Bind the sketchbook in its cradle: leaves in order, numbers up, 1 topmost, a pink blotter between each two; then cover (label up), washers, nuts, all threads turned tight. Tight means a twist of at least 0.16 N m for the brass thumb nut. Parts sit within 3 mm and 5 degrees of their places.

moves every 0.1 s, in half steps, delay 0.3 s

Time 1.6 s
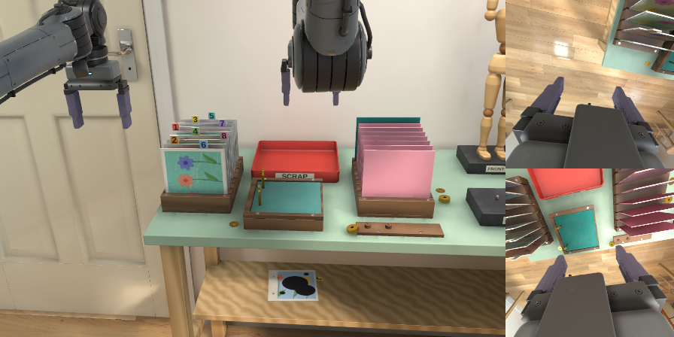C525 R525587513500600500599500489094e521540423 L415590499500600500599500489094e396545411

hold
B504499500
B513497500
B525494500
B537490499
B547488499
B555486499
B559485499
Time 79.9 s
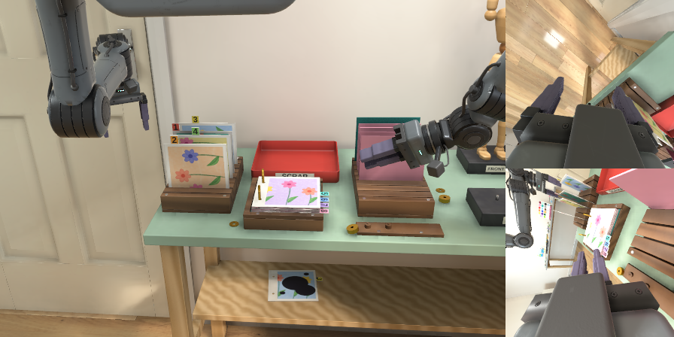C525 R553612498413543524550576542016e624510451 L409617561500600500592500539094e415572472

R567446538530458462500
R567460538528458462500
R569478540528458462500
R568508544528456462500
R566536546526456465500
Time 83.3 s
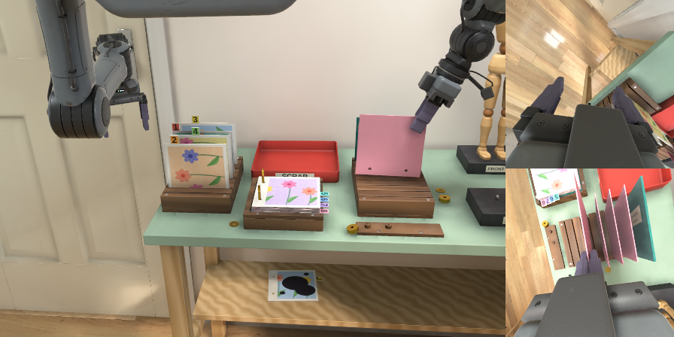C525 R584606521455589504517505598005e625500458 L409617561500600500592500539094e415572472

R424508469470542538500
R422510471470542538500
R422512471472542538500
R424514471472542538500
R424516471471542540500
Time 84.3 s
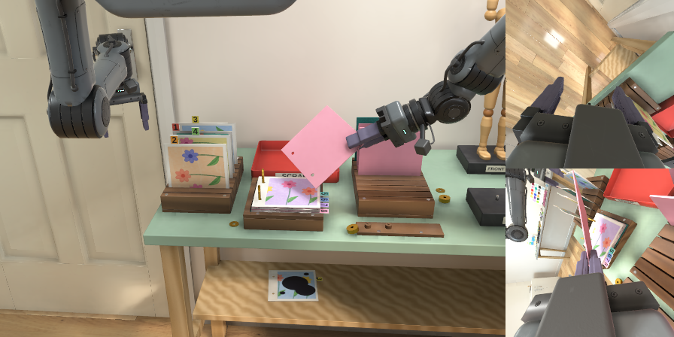C525 R543609505412544520548575546005e623511453 L409617561500600500592500539094e415572472

R441526481474536533500
R452528484479530527500
R470530490486520518500e468548486
R485528496493512509500
R496522500
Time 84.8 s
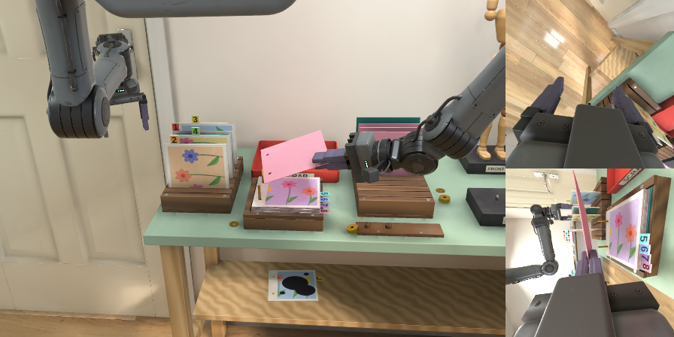C525 R525615499413522544528596507005e616529448 L409617561500600500592500539094e415572472

R498518500
R500512500
hold
hold
hold
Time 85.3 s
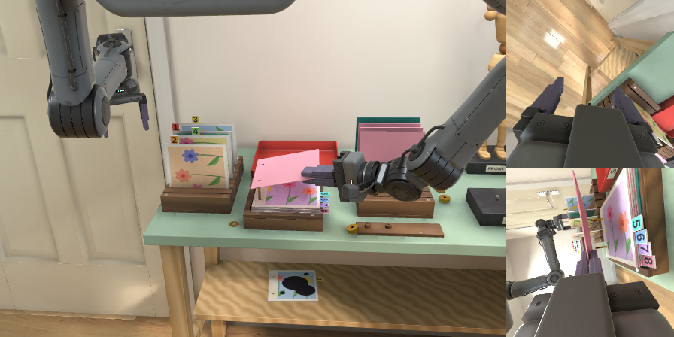C525 R520622498416518552520598498005e610538445 L409617561500600500592500539094e415572472

hold
R500504500
R500510500
R500514500
R498518500
R498524500
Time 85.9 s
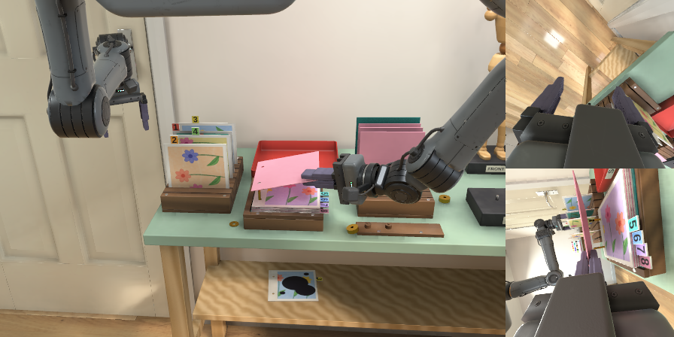C525 R520623497416518552520598498005e609539445 L409617561500600500592500539094e415572472

R500528500
R500528500
R500526500498502500500
R500518500
hold
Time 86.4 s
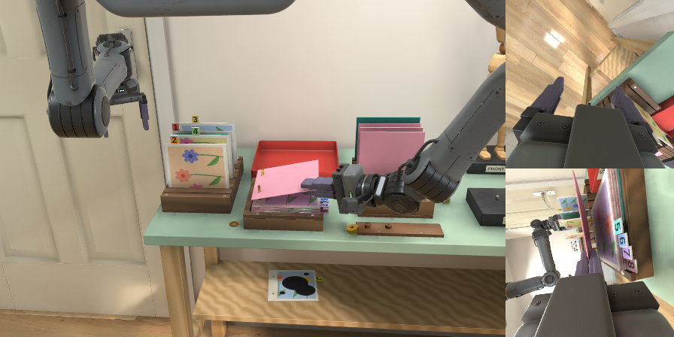C525 R520629498416517552520598499005e606543445 L409617561500600500592500539094e415572472

hold
hold
hold
R500500500502500500511
hold
R500500500500500500500
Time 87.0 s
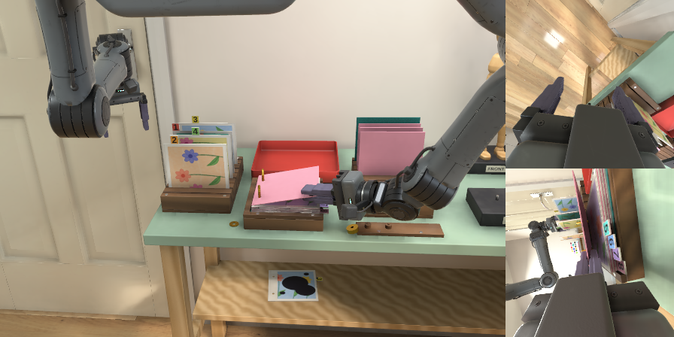C525 R520632498417518552519598497005e604545445 L409617561500600500592500539094e415572472

hold
hold
R507500495
R517500488
R534500480
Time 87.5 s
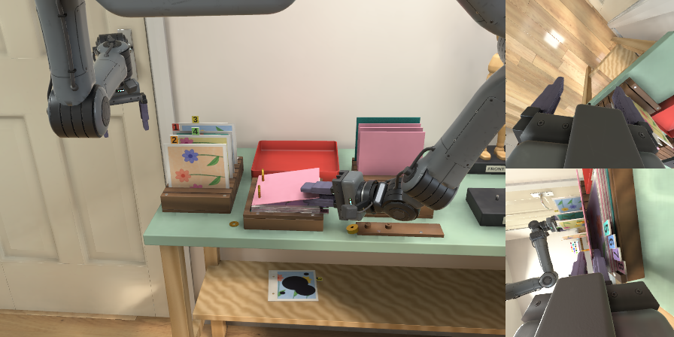C525 R520632498417518552519598498016e603545445 L409617561500600500592500539094e415572472

R547498472500498498500
R543486470503494496500
R530472478509488491500
R503452492516476482500
R482434500523466473500
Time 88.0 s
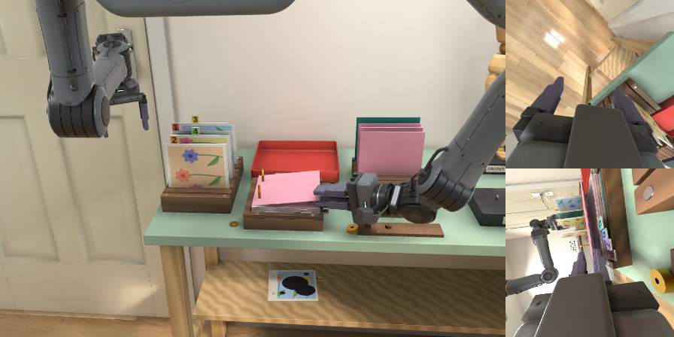C525 R528632492416519551521598498016e606542443 L409617561500600500592500539094e415572472

R469424510526462467500
R461426513526458467500
R452440522528456466500e523448541
R446454535528458464500
R440468550530458464500
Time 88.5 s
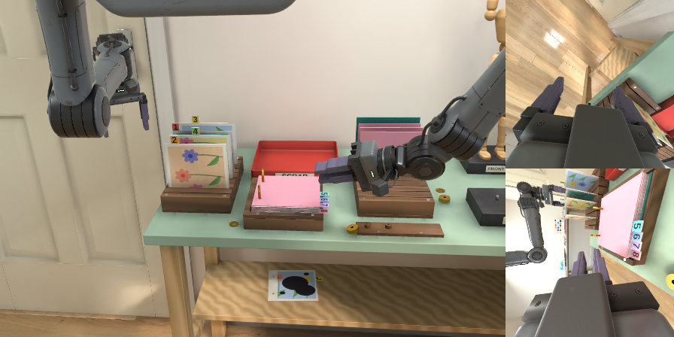C525 R526616492411531532539589524016e617526449 L409617561500600500592500539094e415572472

R434480557530458464500
R435486561530460464500
R435486562530462464500
R437488564530462462500
R437492564530462462500
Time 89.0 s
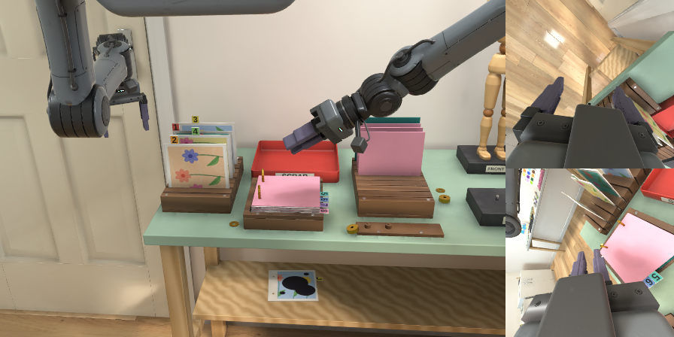C525 R510606504417555509548561563016e619521462 L409617561500600500592500539094e415572472

R438494566528462464500e427516626
R438496566528460464500
R440500566528462464500
R441504560526466467500
R449514545521474475500
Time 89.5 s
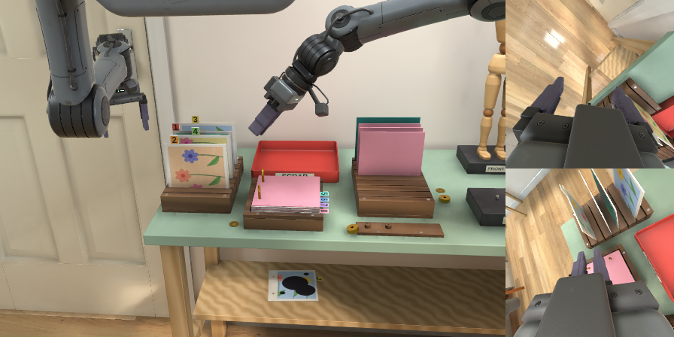C525 R493604521439579501533524591016e605528491 L409617561500600500592500539094e415572472

R458526531514482484500
R468540516507492491500
R475550507
R478552501e472520501
R480546500
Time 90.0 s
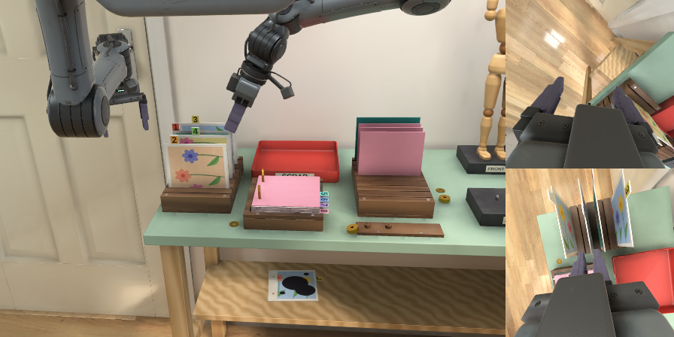C525 R478608535458591505511500599016e581529515 L409617561500600500592500539094e415572472

R484532502
R490518501
R498510500
hold
hold
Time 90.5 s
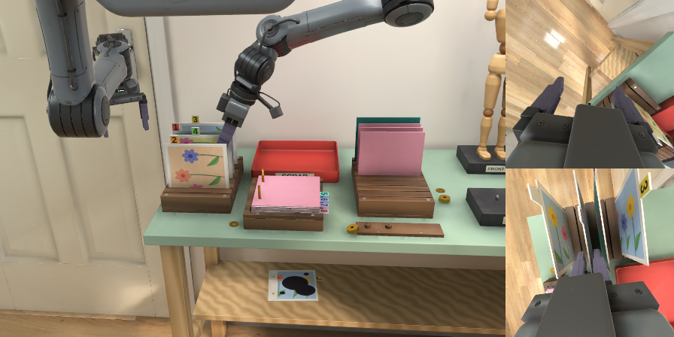C525 R473619535458591505511500599016e572534516 L409617561500600500592500539094e415572472

hold
R500498500500500500484
hold
hold
hold
hold
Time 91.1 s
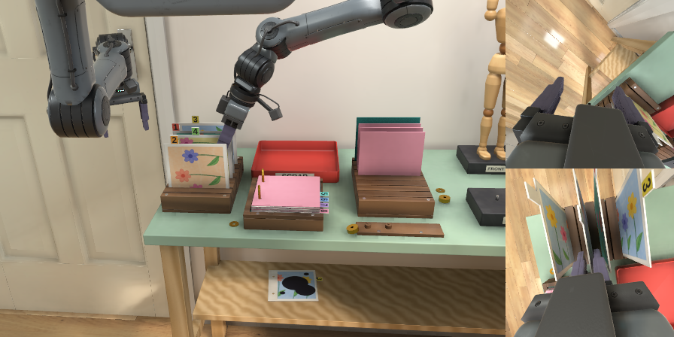C525 R473620535458591505512500599016e572535516 L409617561500600500592500539094e415572472

hold
hold
R500492500
R500478500
R500458500
R502442500498500500500
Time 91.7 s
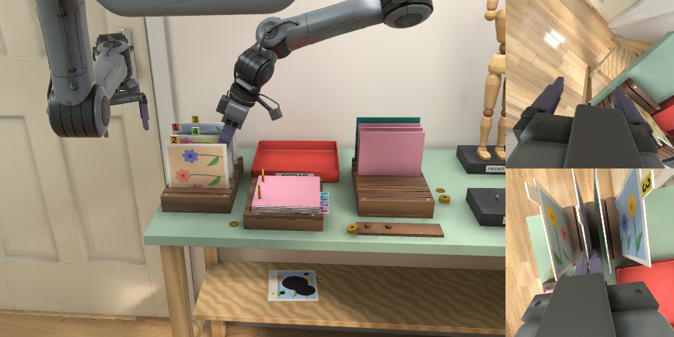C525 R473620535459591505512500599006e572535516 L409617561500600500592500539094e415572472

R516436496495506507500
R533438490490514513500
R556446483484522520500
R572454477479530527500e608484428
R581468472474536533500e615484403
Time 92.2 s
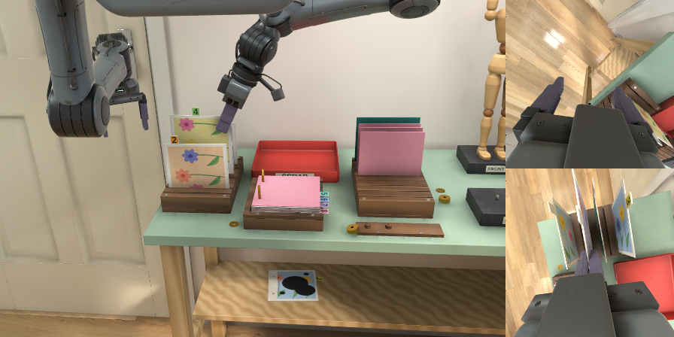C525 R475606535456590504515503599006e576530517 L409617562500600500592500539094e415572472

R583478470472540536500
R578488464472540536500
R570496461472542538500
R561506458471542540500
R555516455471542540500
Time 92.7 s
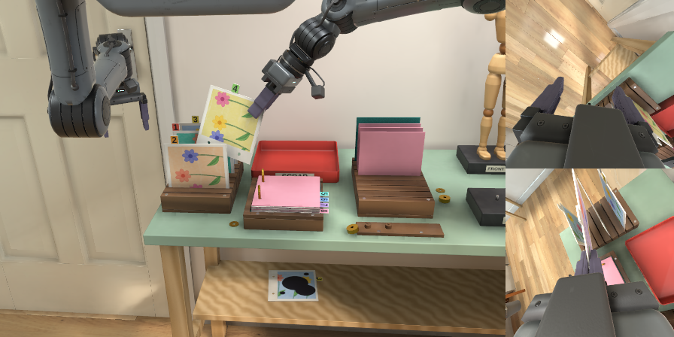C525 R496596527434575504541531586006e604526495 L409617561500600500592500539094e415572472

R549522454470542538500
R544528452470542538500
R534534451470544538500
R526540452471544540500
R520546453471542540500
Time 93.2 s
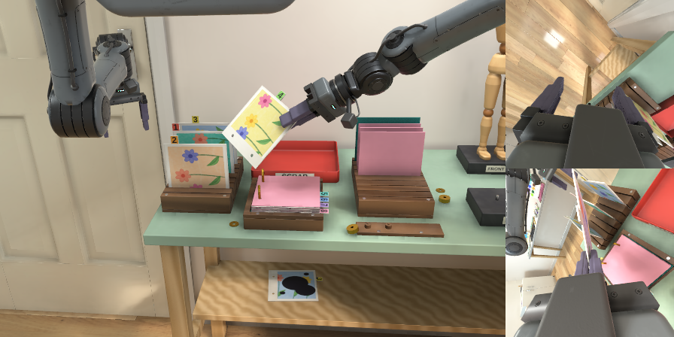C525 R511599515415550517551569552006e618521466 L409617561500600500592500539094e415572472

R516550454470542538500
R513550458474538533500
R512546464477532529500e472548469
R507542477484522520500
R505536489493512511500
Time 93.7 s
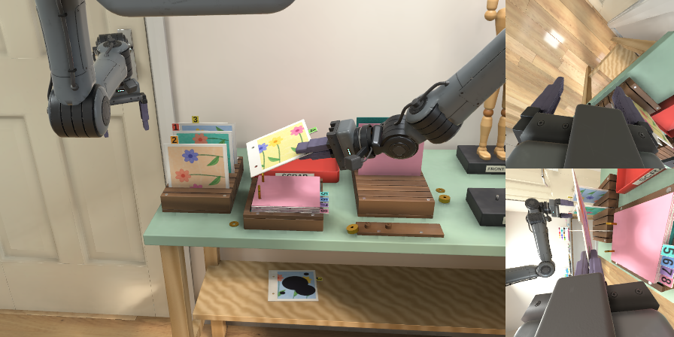C525 R518612502413526542533594511006e617527451 L409617561500600500592500539094e415572472

R502526498
R500518500500502500500
R500510502
R500506500
hold
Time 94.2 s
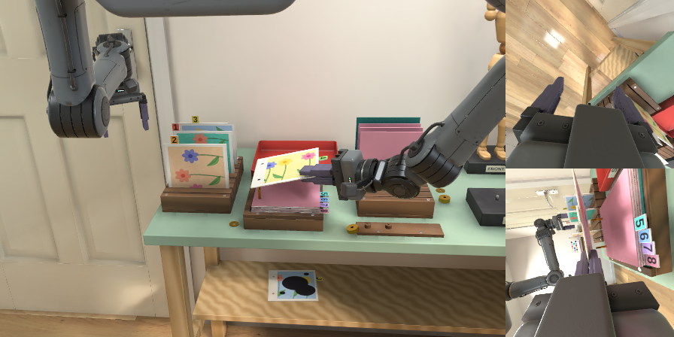C525 R519621498417519552521598498006e610537445 L409617561500600500592500539094e415572472

hold
hold
R500504500
R500508500
R500512500
R500518500
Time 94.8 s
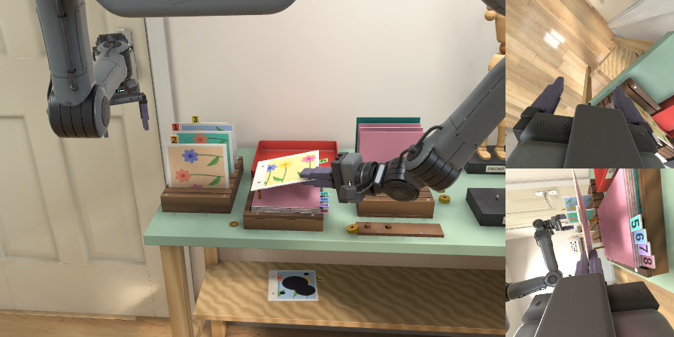C525 R519622498417519552521598498006e610538445 L409617561500600500592500539094e415572472

R500524500
R500526500
R500526500
R500524500
R500514500
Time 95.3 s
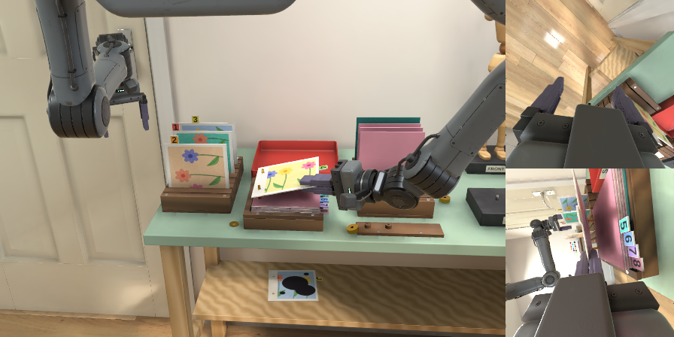C525 R519627497417519552521598498006e607541445 L409617561500600500592500539094e415572472

R500504500
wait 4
R500500500500500500510
hold
hold
hold
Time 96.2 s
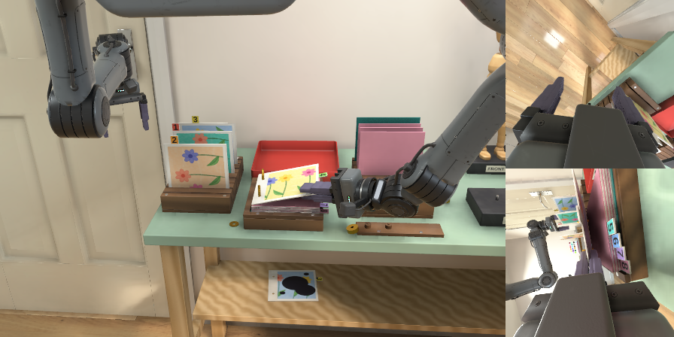C525 R519631498417519552521598498006e604544445 L409617561500600500592500539094e415572472

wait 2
R504500498
R513500492
R528500482
R543500472
R555494473501496496500
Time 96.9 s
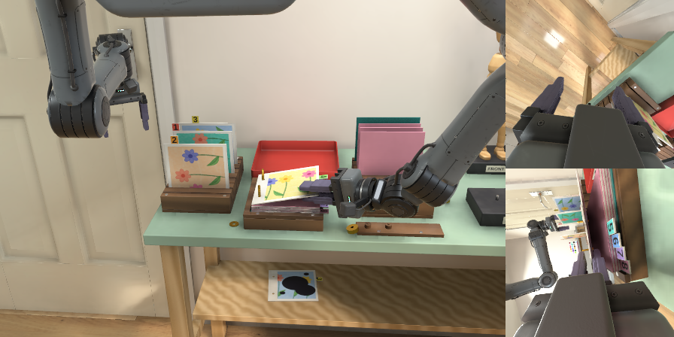C525 R520631497417519552521598498016e605544445 L409617561500600500592500539094e415572472

R562484480507490491500
R564468498514480482500
R564454514521470473500
R566444528526464467500
R566440532530462464500
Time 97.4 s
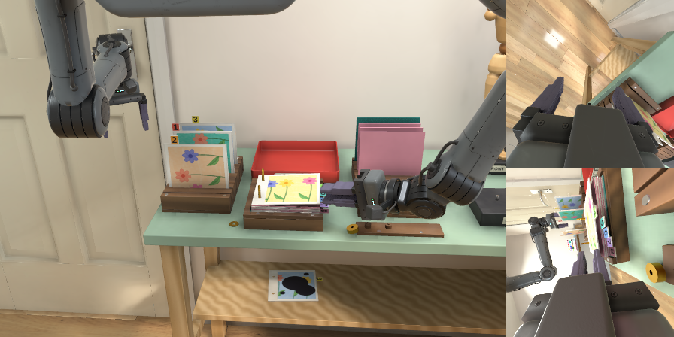C525 R532630492416521550524597501016e610538443 L409617561500600500592500539094e415572472

R564438532530460462500
R565440534528458462500
R567442538530458464500
R568444542530460464500
R570444544528460462500
